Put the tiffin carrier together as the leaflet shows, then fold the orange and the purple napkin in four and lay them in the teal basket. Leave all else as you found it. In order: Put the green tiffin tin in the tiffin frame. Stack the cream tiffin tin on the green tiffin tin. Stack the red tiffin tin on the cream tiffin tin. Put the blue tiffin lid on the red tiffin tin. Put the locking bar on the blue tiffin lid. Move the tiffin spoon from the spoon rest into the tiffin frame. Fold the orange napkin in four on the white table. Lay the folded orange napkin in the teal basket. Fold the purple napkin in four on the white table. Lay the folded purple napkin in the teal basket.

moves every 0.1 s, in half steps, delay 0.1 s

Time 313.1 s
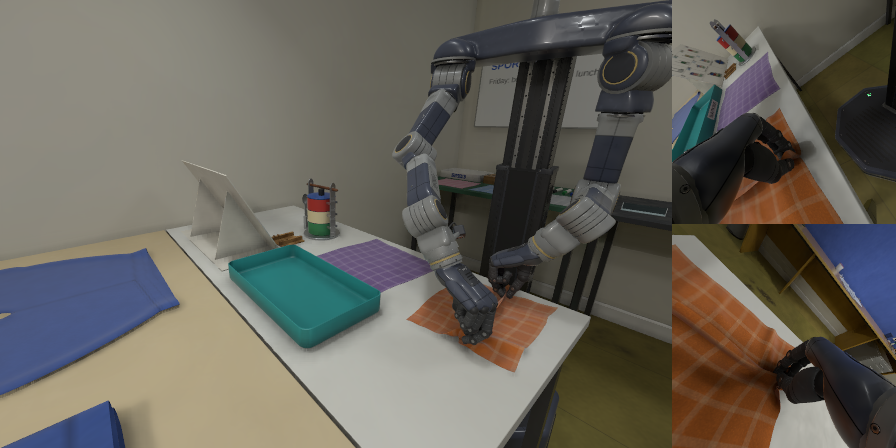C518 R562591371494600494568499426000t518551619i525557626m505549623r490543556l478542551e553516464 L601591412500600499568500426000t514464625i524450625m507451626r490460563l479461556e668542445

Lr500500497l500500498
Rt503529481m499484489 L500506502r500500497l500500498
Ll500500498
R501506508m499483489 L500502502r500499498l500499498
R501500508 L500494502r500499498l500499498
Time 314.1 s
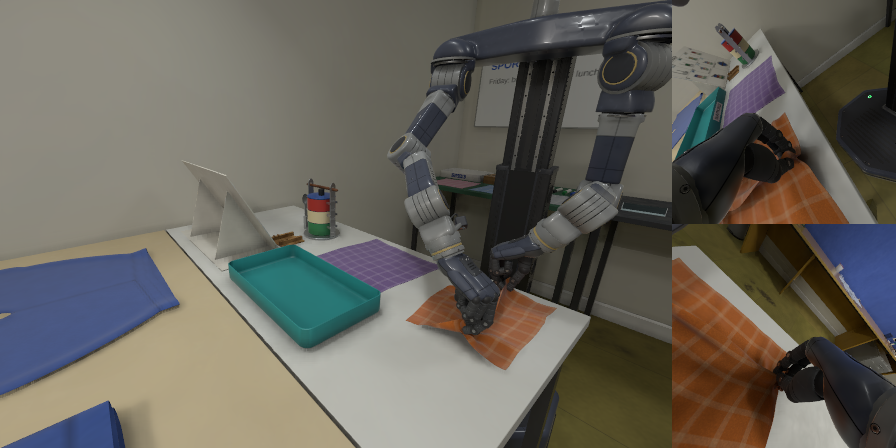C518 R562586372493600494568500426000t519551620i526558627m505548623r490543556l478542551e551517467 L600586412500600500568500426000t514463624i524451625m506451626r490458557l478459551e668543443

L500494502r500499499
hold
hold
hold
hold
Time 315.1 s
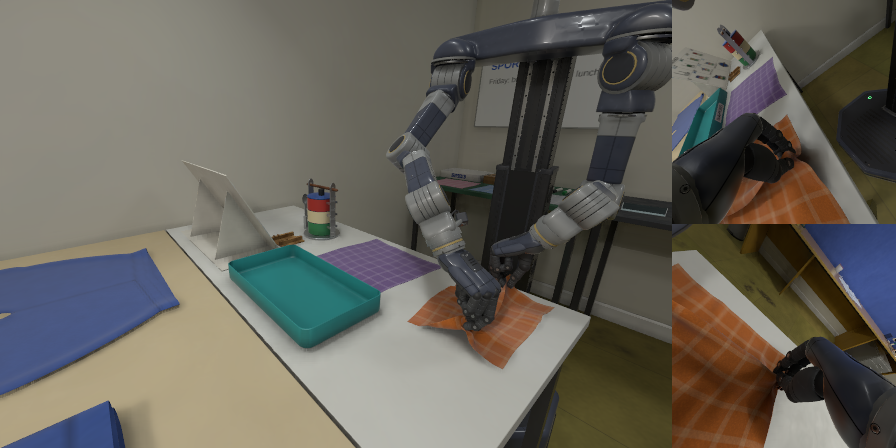C518 R562584372494600494568500426000t519551620i525558627m505548623r490543556l478542551e550517468 L600584412500600500567500426000t514463624i524451625m506451626r490457556l478458551e669543442

R507458495 L514460486
R514444488498500498500 L523446478
R527438474497500496500 L534440469500500498500
R537436464497500494500 L541440460497500496500
R544438455495500495500e509468462 L546440453
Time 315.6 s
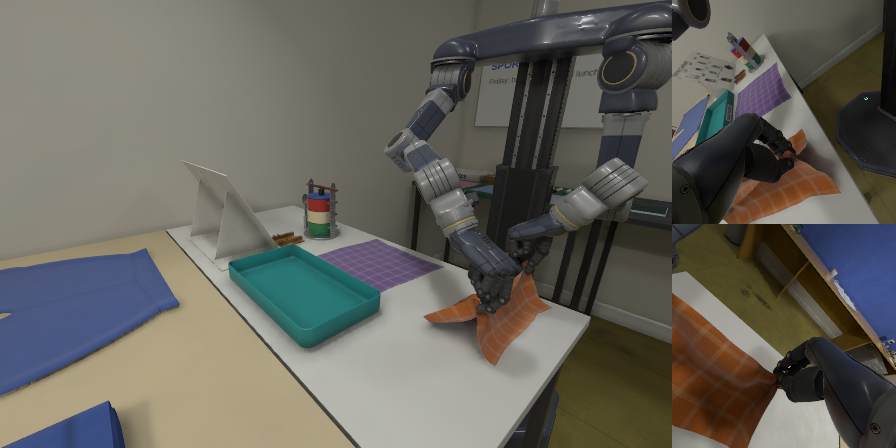C518 R567571368495600493568498426000t519552619i525558627m505547623r490543556l478542551e548514466 L606571405501600499568499426000t514463624i524451625m506451626r490457556l478458551e670543437

R547442451493500495500e514466460 L549442450497500496500
R546450455493500495500 L546450453497500496500
R539462462491500493500 L541460460497500496500
R525486476491500491500 L527484474495500495500
R509512493491500491500 L513510490495500495500
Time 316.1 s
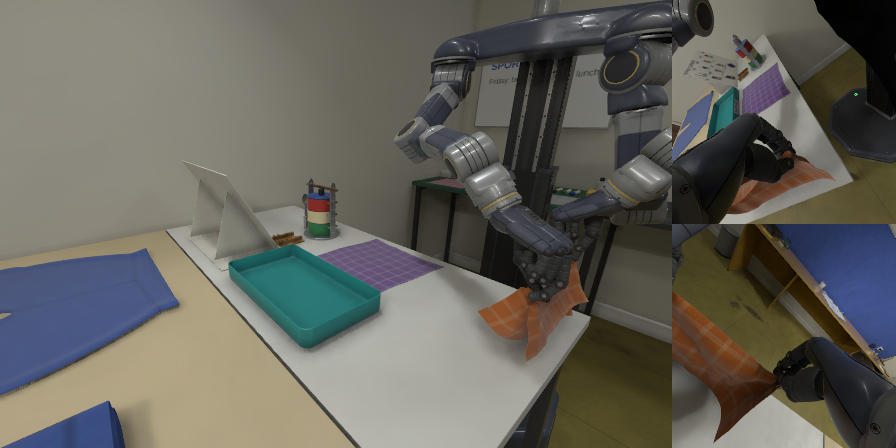C518 R578558355501599486567489427000t519552619i525558627m505547623r490543556l478542551e552507457 L618558392503600496568495426000t514463624i524451625m506451626r490457556l478458551e674541423

R493534509488500490500 L497532507495500495500
R481544523486500490500 L485546520493500495500
R469546537486500488500 L471548535491500493500
R462544546484500486500 L462544544491500493500
R453544553484500486500 L455542551493500493500
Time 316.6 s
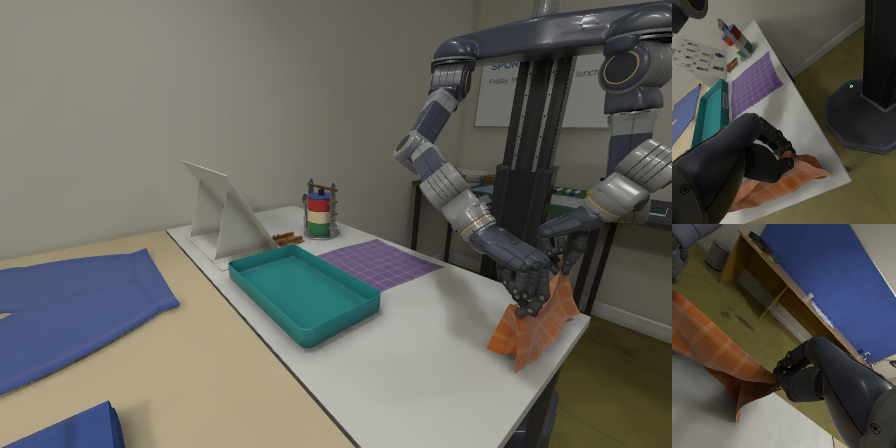C518 R574568359511596475565474429000t519552619i525558627m505547623r490543556l478542551e554515463 L615568396509599490567487427000t514463624i524451625m506451626r490457556l478458551e673542429

R450542558484500486500 L451540556493500493500
R450540558486500486500 L450538558491500493500
R453538555488500488500e496522539 L452536557493500495500
R453536555491500491500 L453536555495500497500
R453534553493500493500 L453534551496500499500
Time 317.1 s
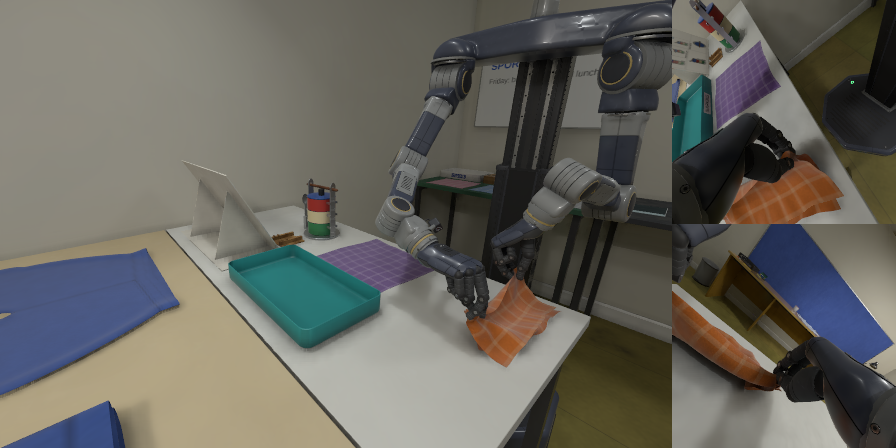C518 R561579374522590462561457433000t519552619i525558627m505547623r490543556l478542551e553526478 L601579411515598484566478428000t514463624i524451625m507451626r490457556l478458551e670543436

R457532551493498493500 L455532549496500499500e503496465
R460530548493498495500 L458530546496500499500e499496454
R466524541497500496500 L466524541e494496456
R471518535500500498500 L471516535500500500500e491496463
R479508523 L481508523e490496475
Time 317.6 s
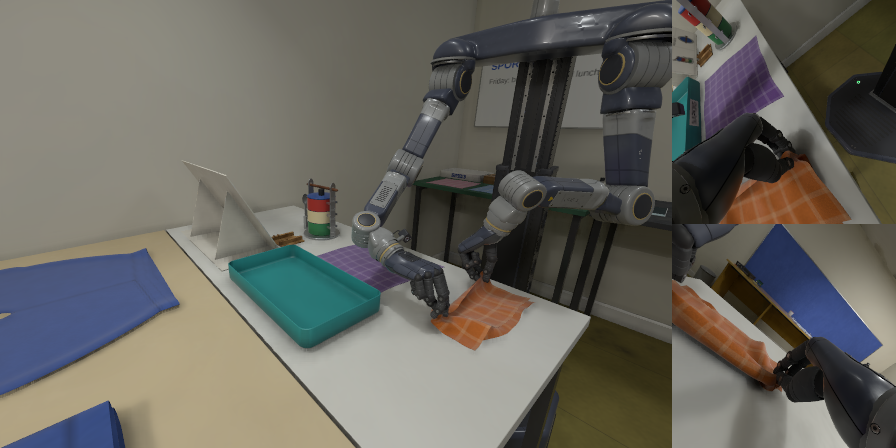C518 R550587386527586458559450436000t519552619i525558627m505547623r490543556l478542551e552528484 L590587423518597481565474429000t514463624i524451625m507451627r490457556l478458551e670542427

R488504514500500500500 L490504514e494498485
hold
L500500502
R502498502
hold
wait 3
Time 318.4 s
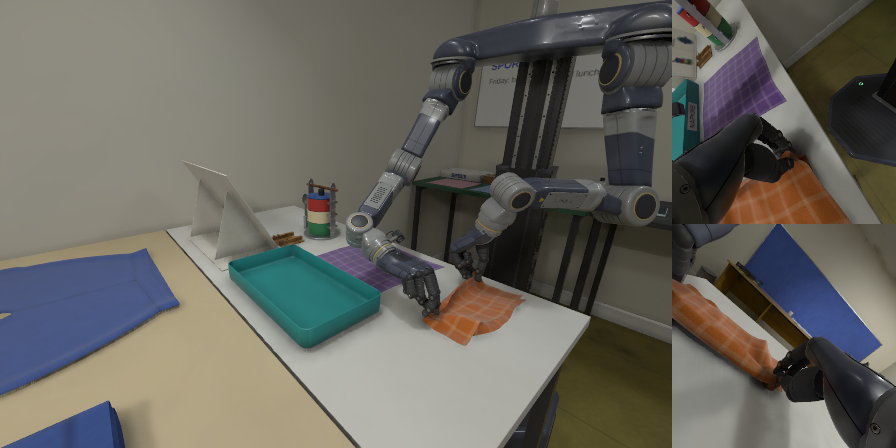C518 R547589389527586458559450436000t519552619i525558627m505546623r490543556l478542551e552528485 L588588425518597481566474429000t514463624i524451625m507451627r490457556l478458551e668541424

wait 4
Rt501520488i494479491m499492494r500500501l500500501 Lt506464481i495513493m498516488r500500501l500500501
Rt497493501i498500498m501512501r500500503l501498503 Lt502492496i500492500m500493497r500500503
Rt496464506i501519499m500531503r500498508l501497505 Lt501521501i499471502m500474500r500502508l501502505
Rt496459507i502523499m501537506r500498505l500499504 Lt500530501i499469501m500473500r500502505l500502504
Rt496460503i502521499m499530503l500500503 Lt500529501i499476500m500475500r500501503l500501503
Rt499480499i501508499m499512500r500500502l500500502 Lt500512499i499490499m500488499r500500502l500500502
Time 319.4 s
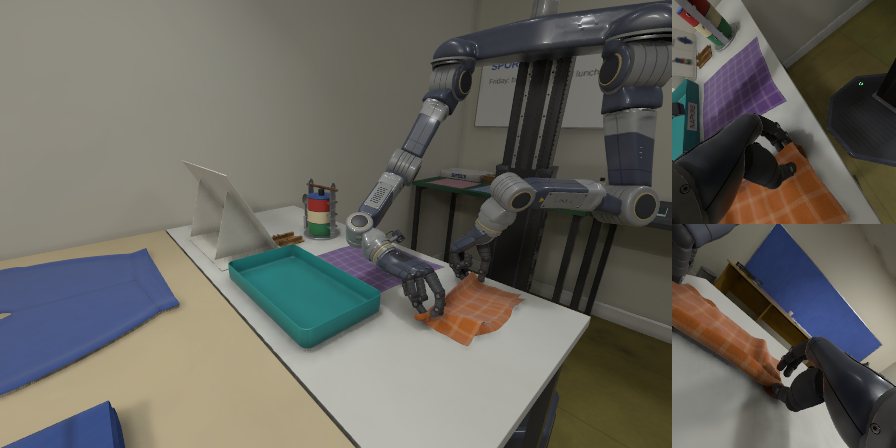C518 R548589388527586457559450436033t516526625i523575626m507573625r490541562l479539556e552528485 L588588425518597481565474429035t515478625i525427626m507428626r490459562l478460555e668541424

Rt499483499m500503500 Lm500496500
Rt500485500r500500502l500500502 Lr500500502l500500502
Rt500485500r500500502 Lr500500502
Rt500484500 Ll500500502
R497508508t500484500l501500501 L499498504l501500501
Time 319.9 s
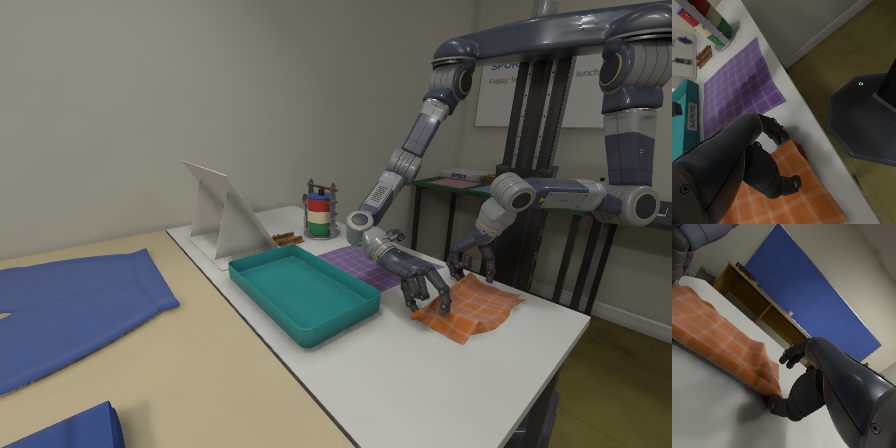C518 R548587388527586457559450437054t515515624i524583625m507584626r490540565l478539559e551528485 L588588425518597481565474429058t515490624i524417625m506417626r490459565l478460558e668541424

R494506513t500484500 L493496509
R490496518502500502500t500484500 L488486514500500502500
R489484520507500505500 L486472516503500504500
R490462516511500508500 L490454514505500505500
R497438508516502514500t500501500 L495438507509498507500
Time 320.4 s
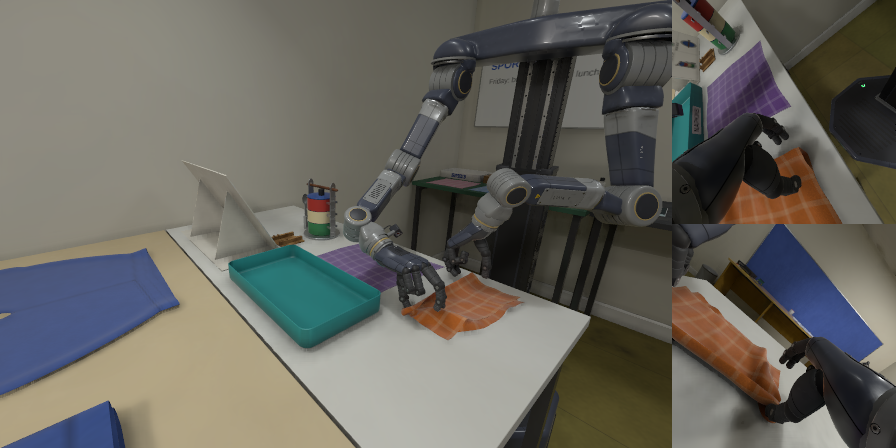C518 R545586391525588460560453435067t515501624i524583625m507583626r490541566l479539559e551529488 L585585428516597482566476429058t515490624i524417625m506417626r490459566l479460559e667541421

R505436507520506513500t500510501 L500440498511490508500
R511450505520514509500t500511501 L503456490511484508500
R513472506517522504500t500508500 L502476484511476506500
R515492508514530496500e514514526 L499494478508468503500
R518502510511532492500 L498504474508464501500
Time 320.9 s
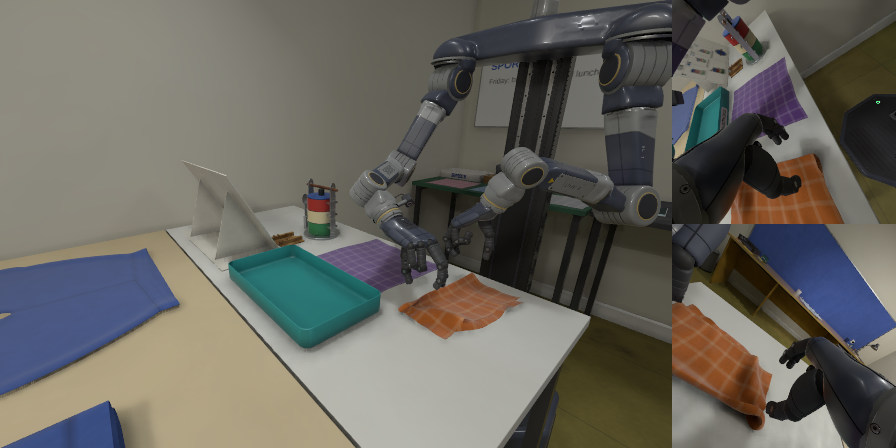C518 R546573393514595473556470423060t515509625i524583625m507583626r490541566l479539559e550531496 L584573427511599493575487435058t515490624i524417625m506417626r490459566l479460559e668541423

R518504512511534492500 L498506474508464503500
R518504512511534492500 L498506474508464503500
R518504510511534492500 L501504476508464503500
R518504510511534494500 L501506476508464503500
R518504510511534494500 L501506476508466503500
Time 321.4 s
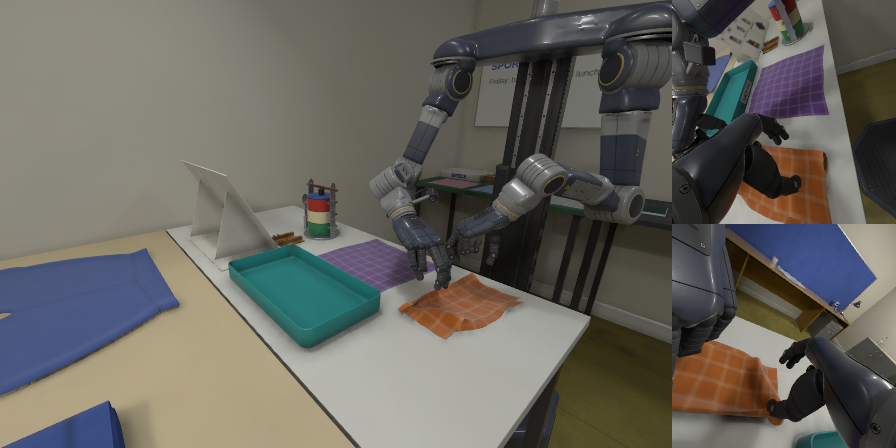C518 R550574396513597479526476406058t515510624i524583625m507583626r490541566l479539559e558536503 L583574420509599505593493464058t515490624i524417625m506417626r490459566l479460559e670542433

R516504510511534492500 L499506476508466503500
R516506510511534492500 L499504476508464503500
R518506512511534492500 L500506472508464501500
R522506513511534492500 L499508468508464503500
R529508518509534491500 L498510458507464505500
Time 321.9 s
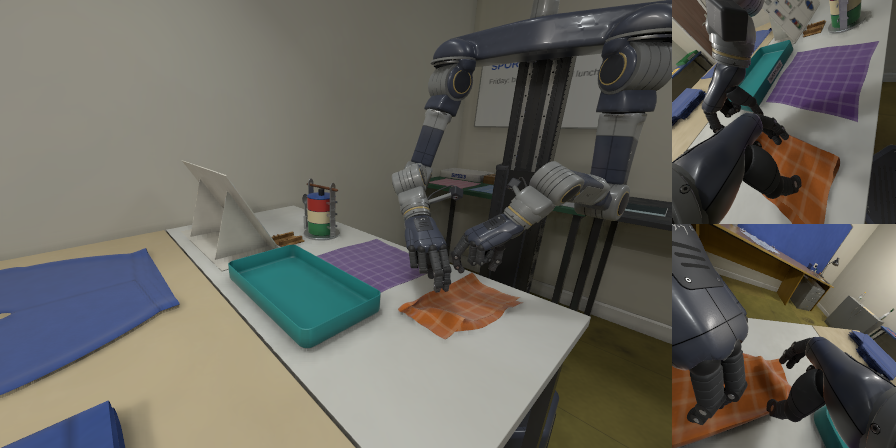C518 R554576399514598485493486401058t515510624i524583625m507583626r490541566l479539559e568540506 L582576413503599516600497497058t515490624i524417625m506417626r490459566l479460559e670543441

R536512523509534491500 L496512446505464505500
R540516529506532489500 L495514440505466505500
R540516529505532489500 L497514438505468505500
R534512523505526491500 L497512448505474505500
R525508517503516495500 L497508466503482506500
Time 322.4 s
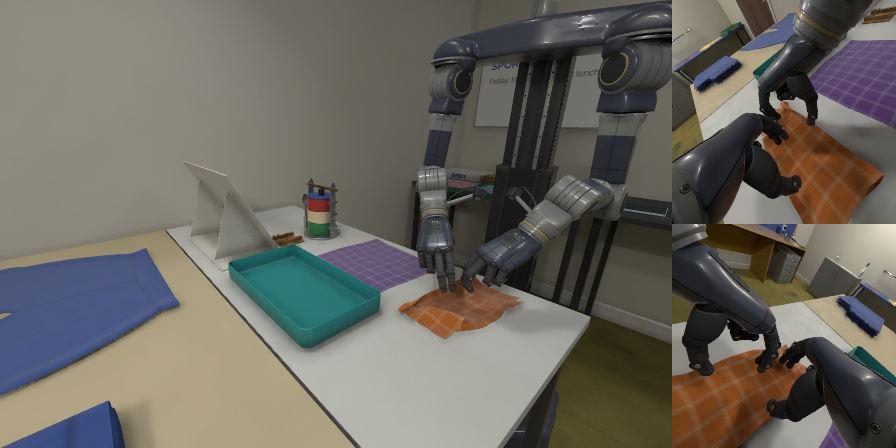C518 R564579405520597487461495408058t515510624i524583625m507583626r490541566l479539559e583542511 L581579398493597522596500530058t515490624i524417625m506417626r490459566l479460559e669543440

R514504510502508498500 L499504482500490502500
hold
hold
hold
hold
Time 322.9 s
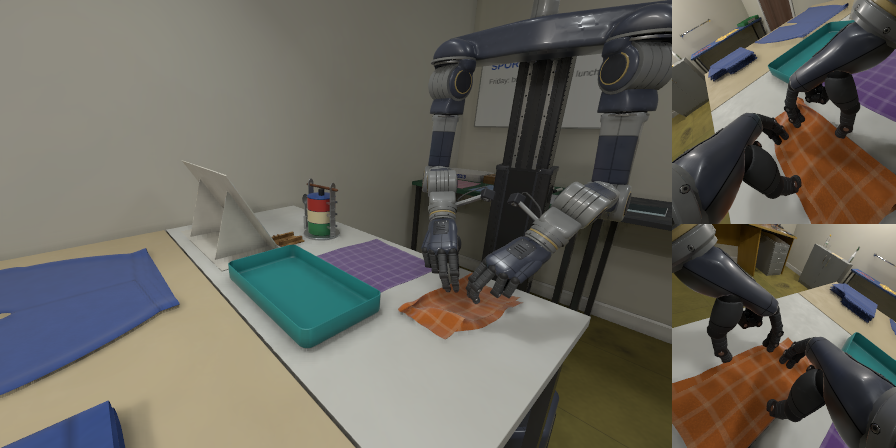C518 R567581407521597487454498411058t515510624i524583625m507583626r490541566l479539559e587543513 L580581393489597523592502538058t515490624i524417625m506417626r490459566l479460559e669543438

R499508504500504500500 L496506503500504500500
R497516507500510500500 L492514501500508500500
R495526509500514500500 L486526502500514500500
R495534509500516500500 L484534502500516502500
R495536507500512500500 L488536500498512502500e505496465
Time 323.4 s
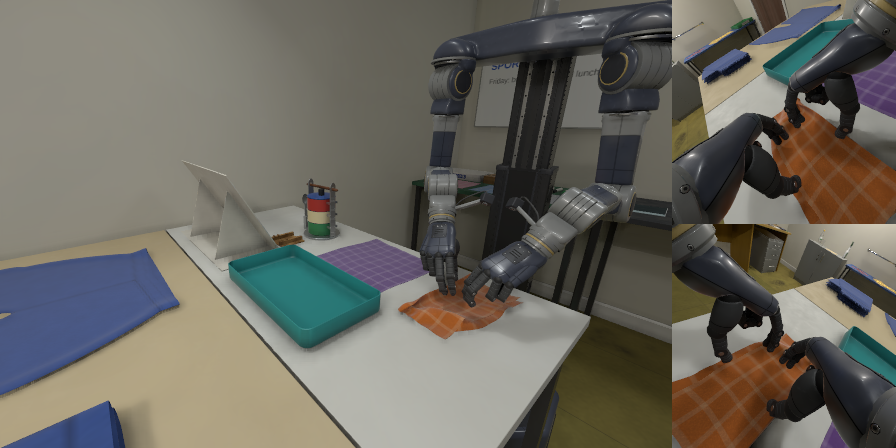C518 R566584408520597485448498415058t515510624i524583625m507583626r490541566l479539559e589543514 L578584394491597523595501532058t515490624i524417625m506417626r490459566l479460559e670543434

R497532505500508500500 L494530501498508500500e504496473
R499522504 L498522502500504500500
R502512502 L498512502
L502506502
hold
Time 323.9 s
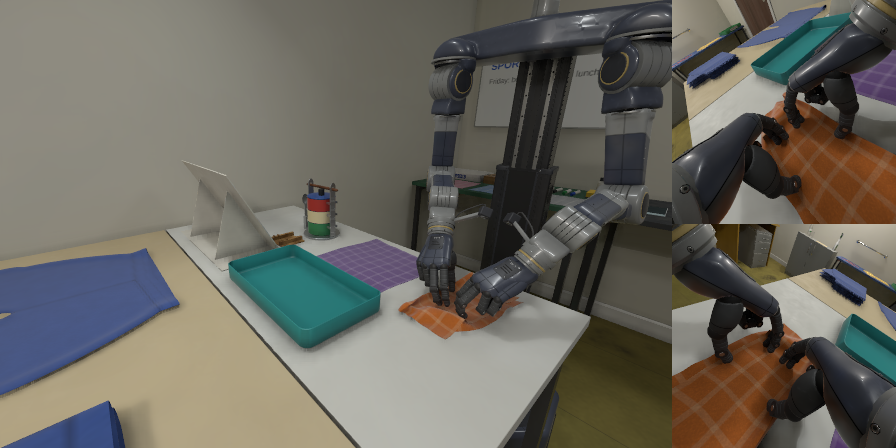C518 R565591409519597484442498418058t515511624i524583625m507583625r490541566l479539559e591542514 L576591393491597524597503525058t515490624i524417625m507418625r490459566l479460559e670542428

R500506502m499500500 Lm499499500
hold
Rt500501500i500498500m499499500 Lt500497501i500502500m499501501
R503506504t500505500i500495500m500495500 L500506502t500494501i500505500m500504501
Lt500495500m500505500
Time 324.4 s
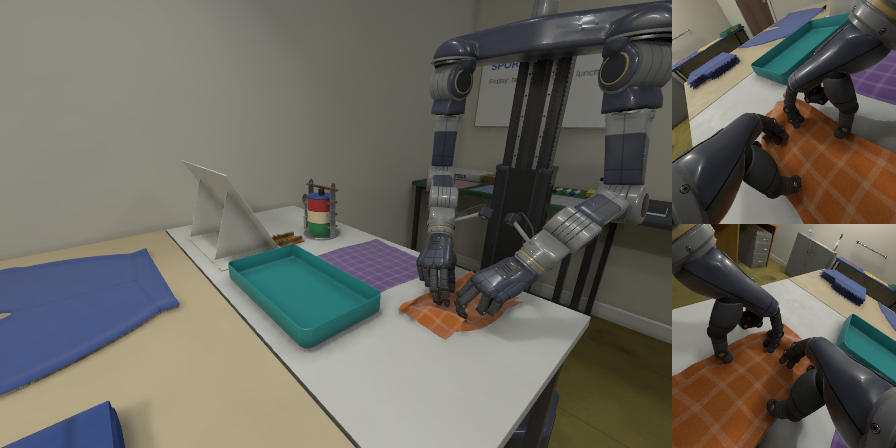C518 R565591408519597484442498418057t515511624i524583625m506583625r490541566l479539559e591542514 L576591393491597524597503525057t515490624i524417625m506417625r490459566l479460559e670542429

Rt500505500i500495500 L503508504i500505500m500505500
Rt499504500i500495500m500496501 Lt499496500i500505500m500505500
R502506502t499504500i500495500m499496501 L503508504t499496500i500505500
R502508502t499504500i500495500m499496501 Lt499496500i500505500m500504501
Rt500504500i500495500m499495500 Lt499495500i500505500m499504501
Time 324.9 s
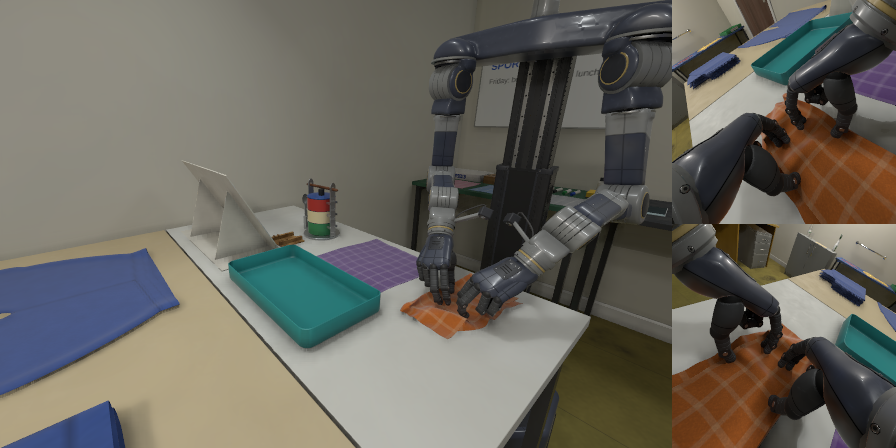C518 R565591408519597483442497418045t515517624i524574626m507579625r490541566l479539559e591542514 L576591393491597524597503525046t516485625i524426626m507423625r490459566l479460559e670542428

Rt500504500i500495500 L503510504t499495500i500505500m499505500
Rt500504500i500495500m500495500 Lt499495500i500506500m499505500
Rt500504500i500494500 Lt499495500i500506500m500505500
R503510504t500505500i500494500m499496501 Lt500495500i500506500m500505500
Rt500505500i500494500m499496501 Lt500495500i500506500m499505500
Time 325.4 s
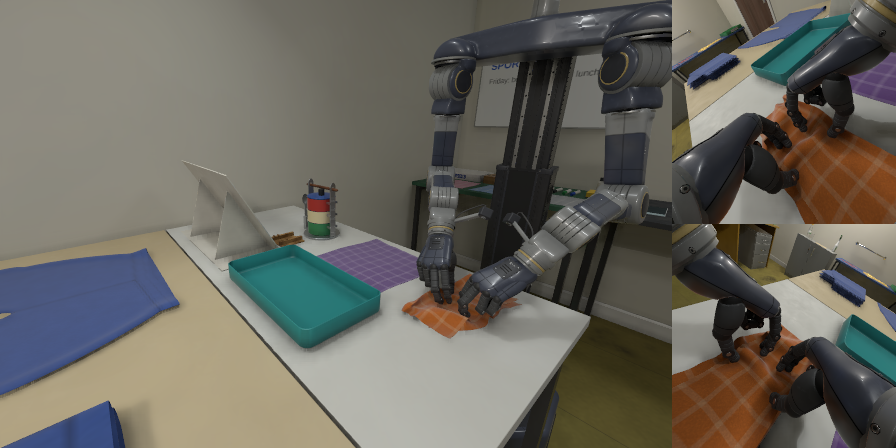C518 R565591408519597483443497418035t515521625i524566626m507575625r490541566l479539559e591542514 L576591394491597524597503525035t515480625i524434626m507427625r490459566l479460559e670542428

Rt500505500i500494500m499495500 L502508500t499494500i500506500m499505500
Rt500505500i500494500m499495500 Lt499494500i500506500m499500501
Rt500505500i500494500m499495500 L504510501t499494499i500506499m499499500
Rt500505500i500494500 Lt499494499i500506499
Rt500505500i500494500m499495501 Lt499495500i500506500
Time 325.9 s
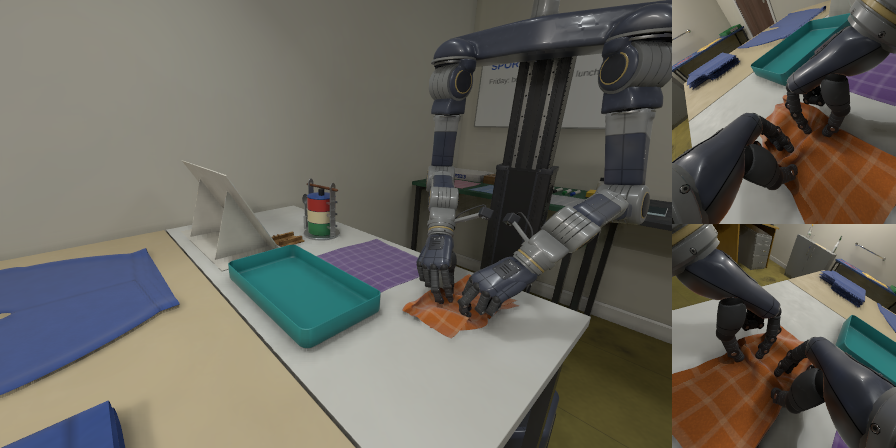C518 R565591408519597483443497418022t515528625i524557626m507573625r490541566l479539559e591542514 L576591394491597524597503525022t516473625i524443626m507429625r490459566l479460559e670542428

Rt500505500i500493499m499495500 Lt499496500m500499501
Rt500505500i500493498 Lt499496500i499506499
R503510506t499505500m499494500 Lt499495500i499506499
Rt499506499
Rt500506500 Lt499495500
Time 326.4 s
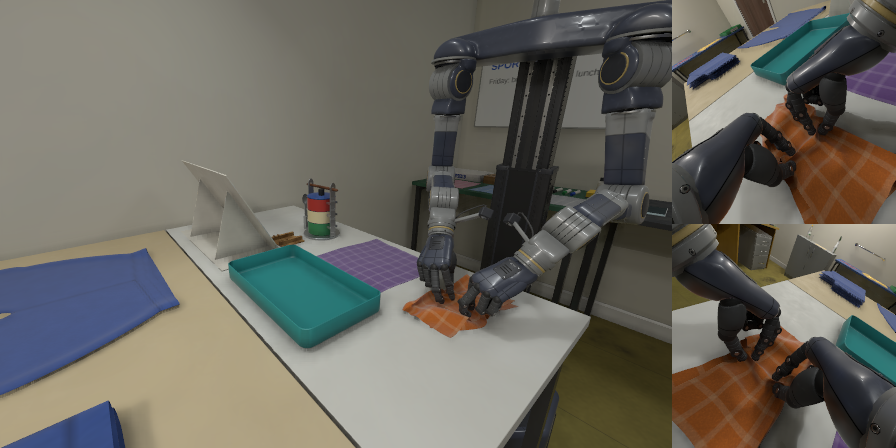C518 R565591408519597483443496418010t515534625i525548625m507570625r490541566l479539559e591542514 L576591394491597524597503525014t516468625i524450626m507428625r490459566l479460559e670542428

Rt500506500m500494500 L502508500t500487496i498506498m499506499
Rt500507500 Lt502471487i495514493m499514495r500500497l500500498
Rt500509499m499499500 Lt505459476i492521488m498522491
Ri498499499m499498499 L502508502t506460476i491523488r500500497l501500497
Rt502524490i495490496m499490496r500500498l500500499 Li491524487m499510496r500500497
